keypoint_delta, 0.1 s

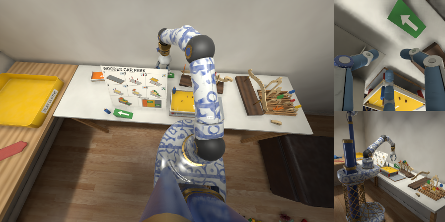R -13 641 610, -1 100 0, 100 1 2, 46, tips 0 -31 146, 27 16 147, -27 15 147. Base. Camera 785, 0 92 40, 100 0 0

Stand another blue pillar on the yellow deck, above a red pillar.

R499500500501501500501500500t500500500i500500500m500500500 B500520500
